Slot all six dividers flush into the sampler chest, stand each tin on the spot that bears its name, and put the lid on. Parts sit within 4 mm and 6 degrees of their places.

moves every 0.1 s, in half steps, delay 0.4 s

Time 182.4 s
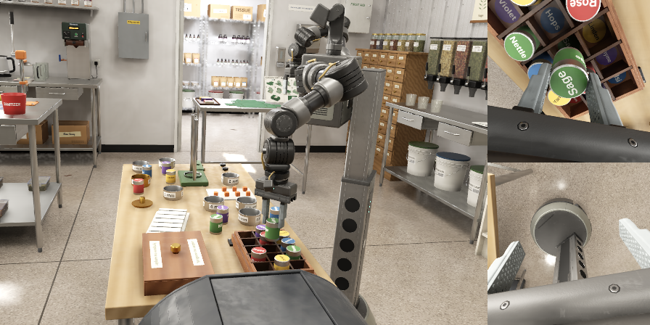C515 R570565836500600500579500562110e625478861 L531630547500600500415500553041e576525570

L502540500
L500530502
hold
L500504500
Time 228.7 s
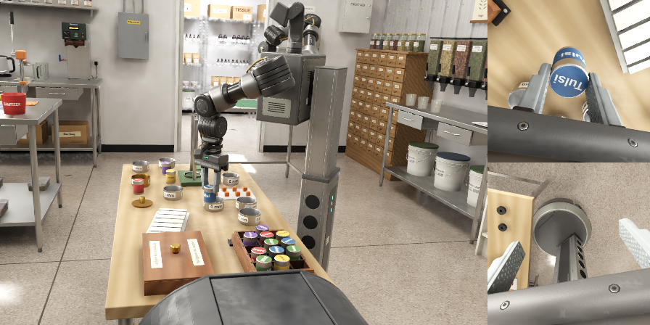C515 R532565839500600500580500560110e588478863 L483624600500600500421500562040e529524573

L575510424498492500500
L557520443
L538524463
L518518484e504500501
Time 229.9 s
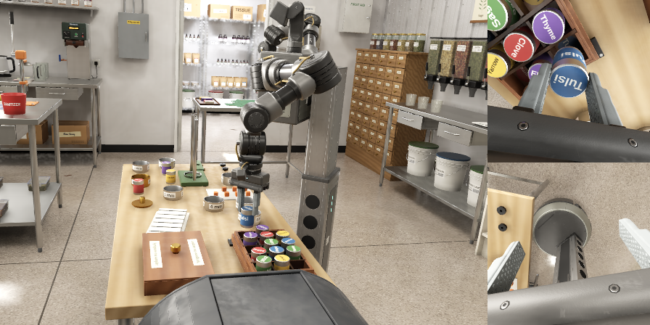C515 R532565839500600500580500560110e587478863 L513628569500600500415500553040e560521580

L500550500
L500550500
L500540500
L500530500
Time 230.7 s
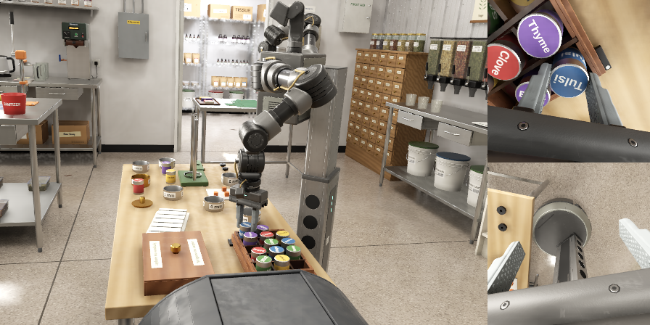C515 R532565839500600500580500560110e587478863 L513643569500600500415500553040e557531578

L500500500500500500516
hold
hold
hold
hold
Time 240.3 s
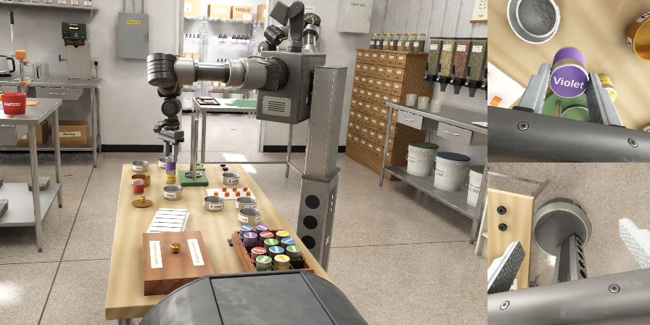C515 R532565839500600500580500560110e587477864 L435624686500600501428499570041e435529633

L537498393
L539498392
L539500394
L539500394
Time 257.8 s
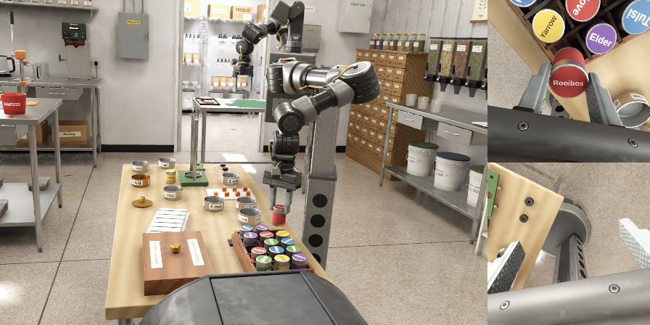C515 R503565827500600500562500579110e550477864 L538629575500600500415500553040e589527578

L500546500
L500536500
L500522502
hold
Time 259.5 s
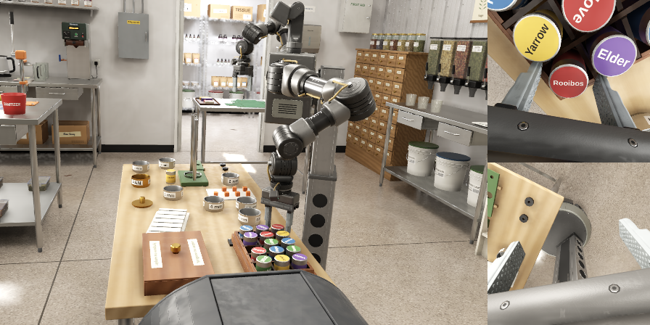C515 R503565827500600500562500579110e551478864 L537644575500600500415500553060e587537577

L410478553e404502457
L403492560e383508454
L405498564e372514461
L407500566e365512466
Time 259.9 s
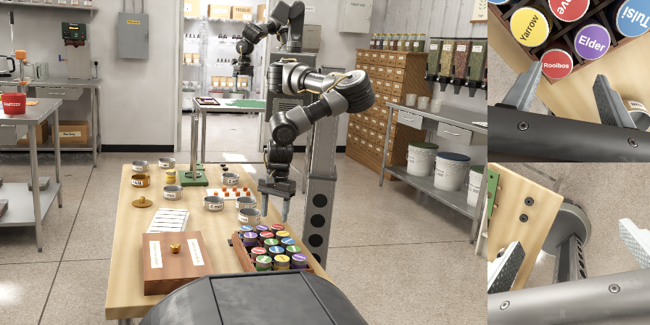C515 R503564827500600500562500579110e550477864 L532634578500600500415500553060e584532575

L410500570e358512477
L412500571
L412498573
L417500577
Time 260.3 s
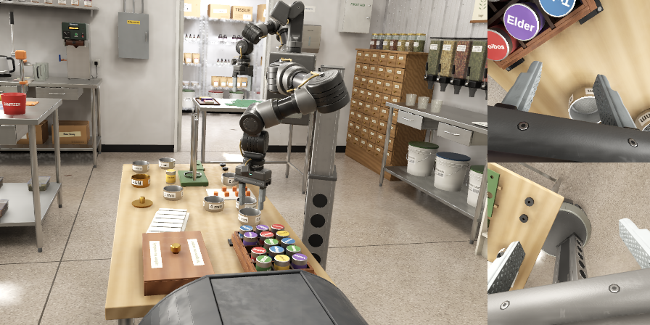C515 R503564826500600500562500579110e550477864 L511631592500600500415500553060e554534565

L417500579
L421500580
L422498584e359500550
L426498586e368498559
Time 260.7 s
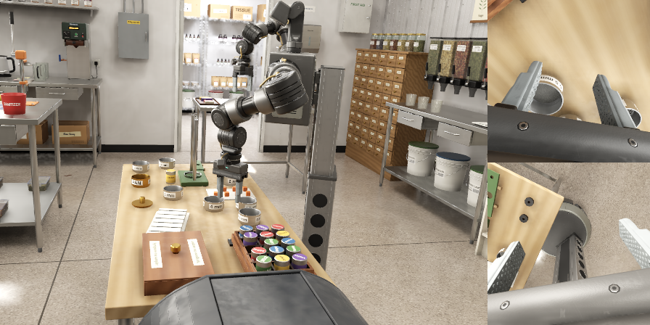C515 R503565827500600500562500579110e551478864 L495631605500600500415500553060e531535564

L428500585e377494566
L432500587e390500570
L433498591e395502581
L435500593e405502582
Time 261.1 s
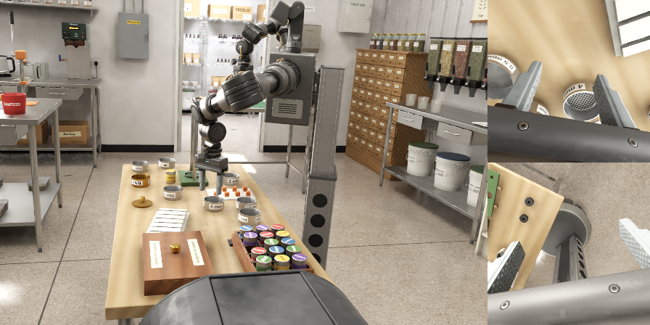C515 R503565827500600500562500579110e550477864 L478631622500600500415500553060e500536572

L439500594e414502587
L441500596e422502590
L444498598e429500595
L446498599e437498594
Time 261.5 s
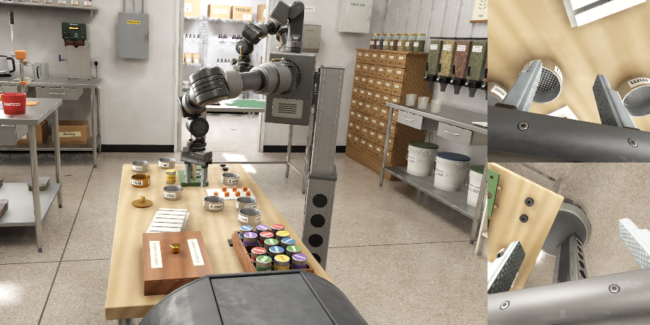C515 R503565827500600500562500579110e550477864 L464631640500600500415500553060e476536587

L450500601
L454500600
L456500602
L458500604
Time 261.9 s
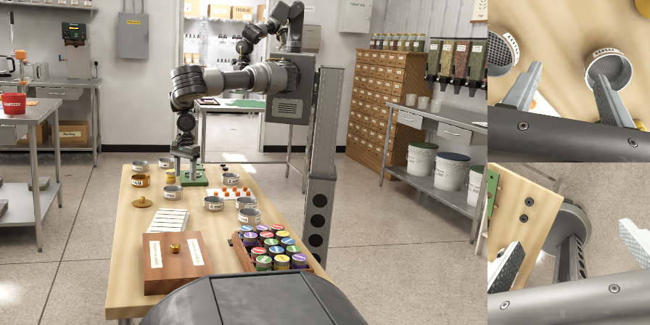C515 R503565827500600500562500579110e550477864 L451631660500600500415500553060e459536606

L463500605
L465502607
L467506607e483502609
L470520602
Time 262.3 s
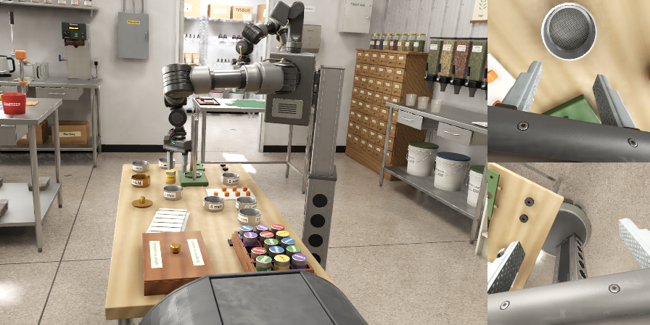C515 R503565827500600500562500579110e551478864 L441631681500600500415500553060e449537627

L475532590
L484542562
L492542531
L497528508
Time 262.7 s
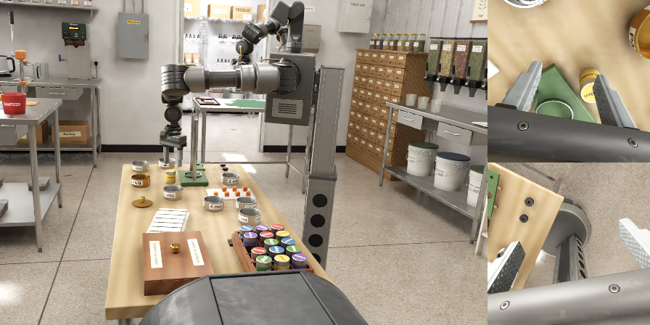C515 R503565827500600500562500579110e551478864 L434632703500600500415500553060e444538649

hold
L500500498
hold
hold
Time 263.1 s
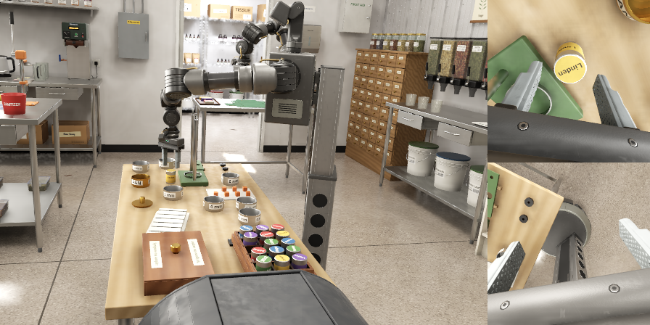C515 R503565827500600500562500579110e551478864 L430639717500600500415500553060e444544665

L500502500
L500506500
L500510500
L500510500
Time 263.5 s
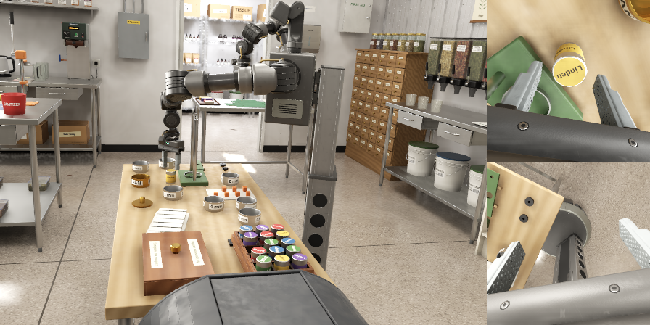C515 R503565827500600500562500579110e551478864 L430641717500600500415500553060e444545665

L500510500
L500512500
L500512500
L500512500
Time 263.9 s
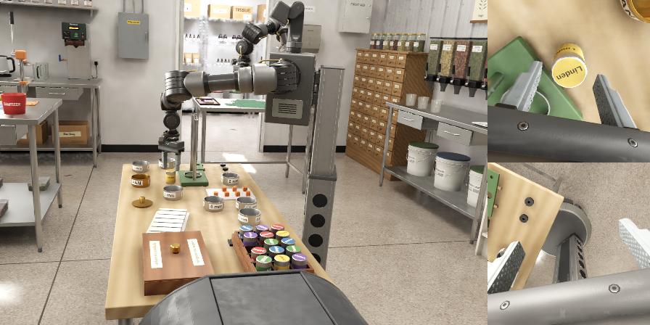C515 R503565827500600500562500579110e551478864 L430642717500600500415500553060e445546665

L500510500
L500510500
L500508500
hold
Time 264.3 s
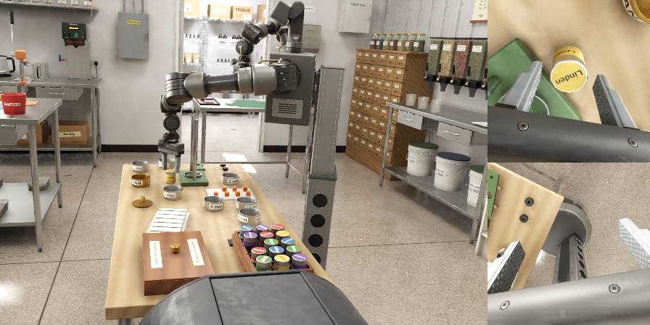C515 R503565827500600500562500579110e551478864 L430644717500600500415500553060e445547666

L502502500
L502500500500500500475
hold
hold
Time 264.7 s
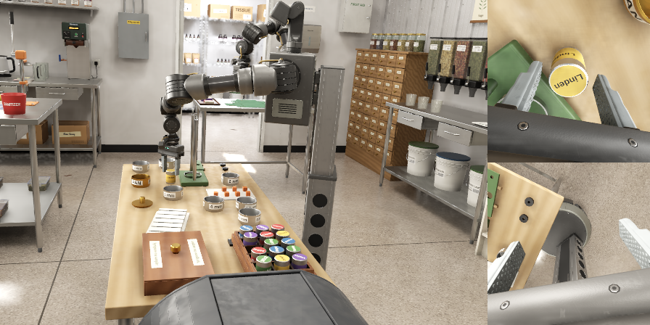C515 R503565827500600500562500579110e551478864 L430646717500600500415500553060e445549666

hold
hold
hold
hold
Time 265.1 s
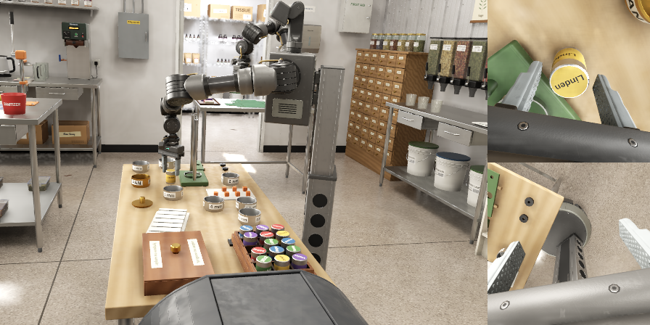C515 R503565827500600500562500579110e551478864 L430647717500600500415500553060e445549666

L500500500500500500492
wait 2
L500476500
L500450498
L501422494
L504408485e493424475
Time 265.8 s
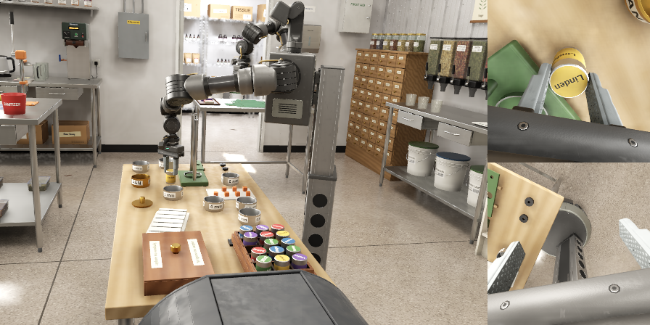C515 R503565827500600500562500579110e551478864 L430647717500600500415500553040e445549666

Re498498500 L512414454e494416448
L524440420e498436418
L532466397
L535484389
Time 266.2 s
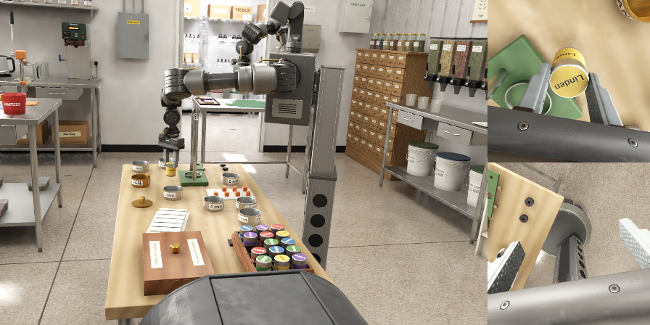C515 R503565827500600500562500579110e551478864 L430635717500600500415500553040e444543664

L536496387
L537498389
L539498392
L541500392e540492398
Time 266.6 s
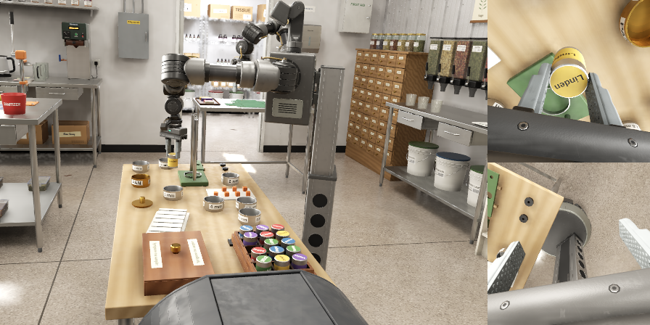C515 R503565827500600500562500579110e550478864 L435624700499600500415500553040e444530649

L543500390
L543500390
L545502392
L545500394
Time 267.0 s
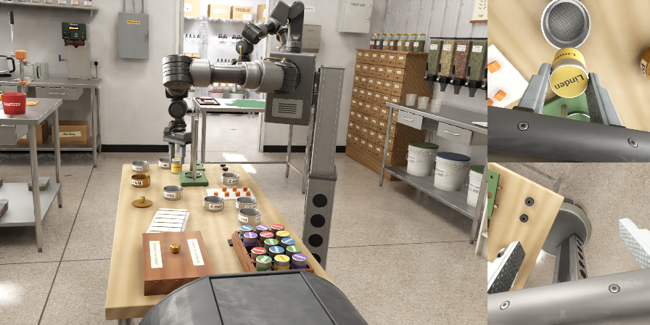C515 R503565827500600500562500579110e550477864 L443623678500600500415500553040e449530625

L548500395
L549500395
L551500395
L552500397
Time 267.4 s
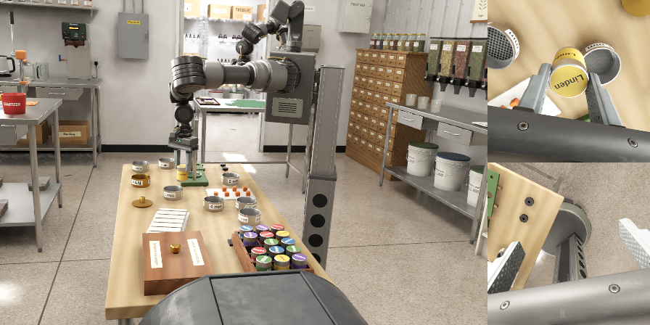C515 R503565827500600500562500579110e550477864 L453624652500600500415500553040e465529598

L552500397
L552500399
L554498399
L558498398
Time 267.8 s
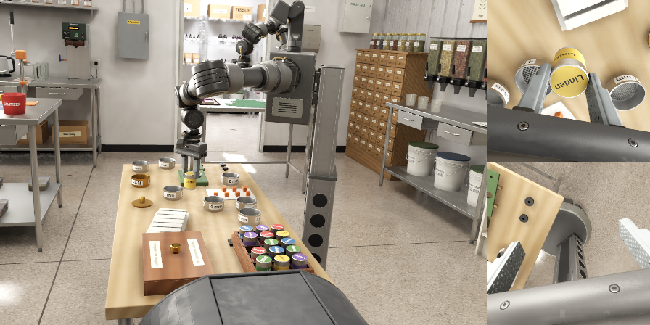C515 R503565827500600500562500579110e550477864 L463624630500600500415500553040e485531580

L558500400
L558502402
L559500404
L562500402e614494492
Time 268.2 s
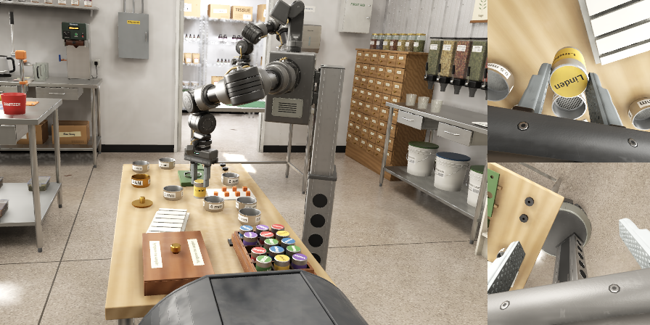C515 R503565827500600500562500579110e550477864 L473623612500600500415500553040e505533569

Re502500500 L563500404e599472500
L565500403e585456506
L565498403e578460509
L565498403e574474511
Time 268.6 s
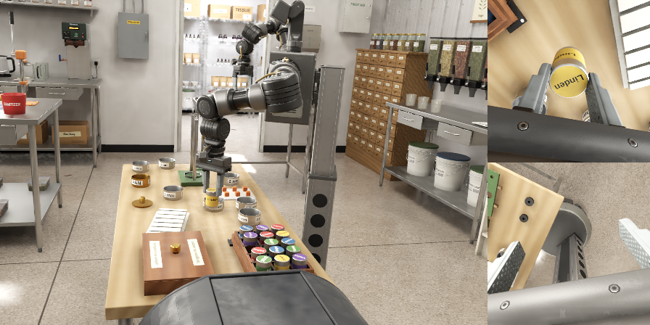C515 R503565827500600500562500579110e550477864 L487624589500600501415500553040e538535564

L565500407
L567502407
L568506411
L564510417e535498510
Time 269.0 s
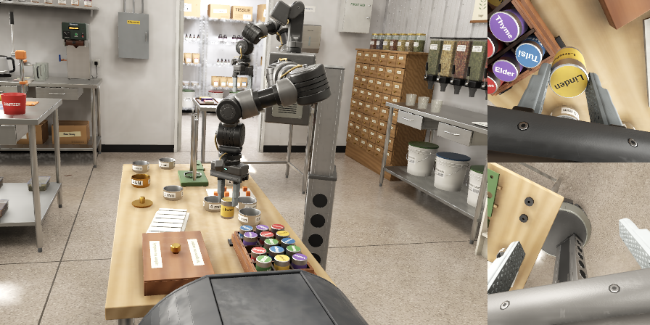C515 R503565827500600500562500579110e550477864 L499624571500600500415500553040e551528564

L549518438
L533522460
L516516480
hold
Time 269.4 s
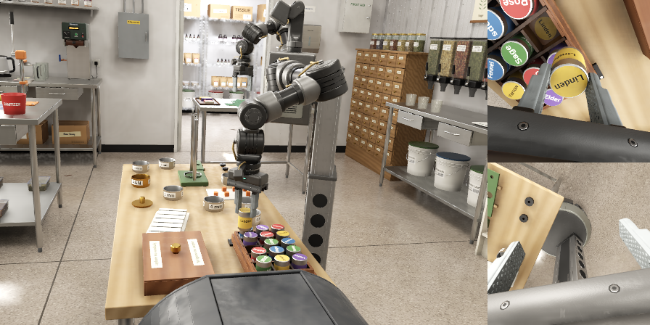C515 R503565827500600500562500579110e550477864 L513625552500600500415500553040e562525567

hold
hold
hold
L500512500
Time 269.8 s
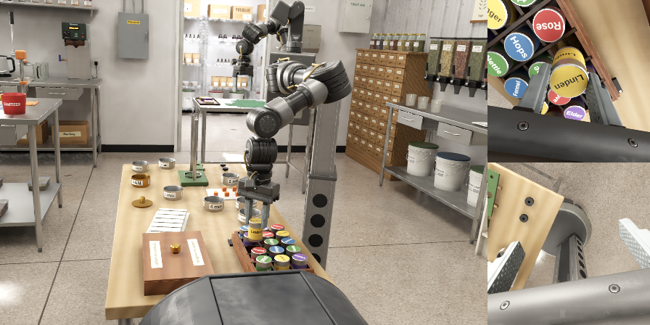C515 R503565826500600500562500579110e551477864 L519628544500600500415500553040e565526568

L498526500
L498538500
L500546500
L500550500
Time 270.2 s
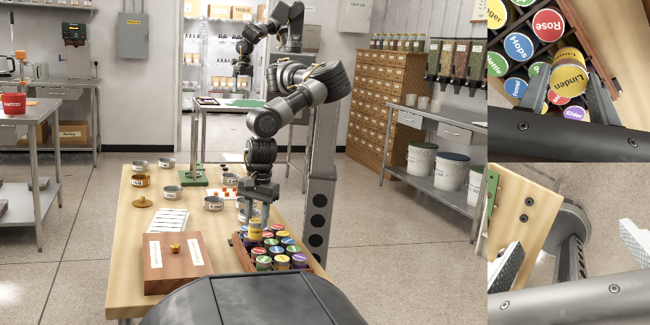C515 R503565827500600500562500579110e550477864 L519628545500600500415500553040e565526568

L500550500
L500542500
L500530502e492518501
L502514502
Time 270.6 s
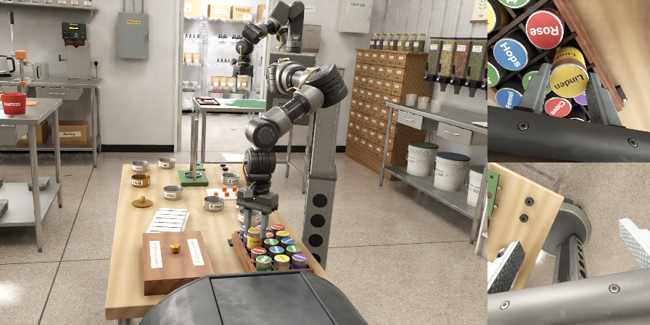C515 R503565827500600500562500579110e550477864 L518637544500600500415500553040e562529567

hold
L500500500
hold
hold
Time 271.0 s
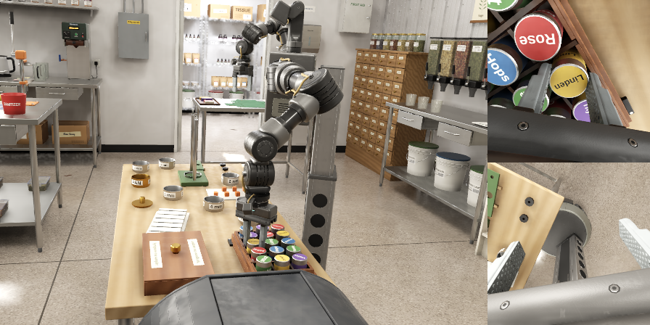C515 R503565827500600500562500579110e551477864 L518645545500600500415500553040e559533566

L500500500500500500516
hold
hold
hold
